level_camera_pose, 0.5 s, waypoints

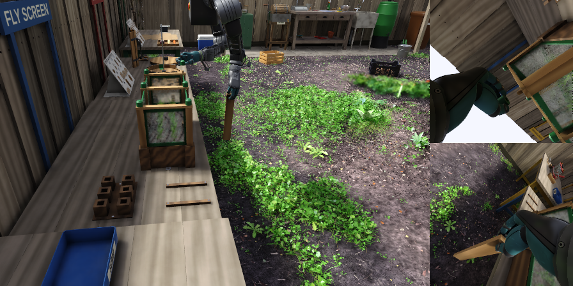R 100 560 1596, -25 94 24, 8 27 -96, 5, tips 15 37 124, 23 57 125, 7 57 124, -10 43 56. L -171 408 1708, -19 -2 -98, 98 -1 -19, 20, tips 15 -28 125, 23 -64 125, 6 -63 125, -10 -43 56. Base. Camera 1481, 1 47 88, 100 -2 0
R525640649475594524508527404005t500500500i500500500m500500500r500500500 L457602677481498402598499481020t500500500i500500500m500500500r500500500 B500500500

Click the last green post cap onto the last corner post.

R525640649475594524508527404000t508544472i495474486m498479487 L456603676481498402598496481005t501484495i499507498m500507497
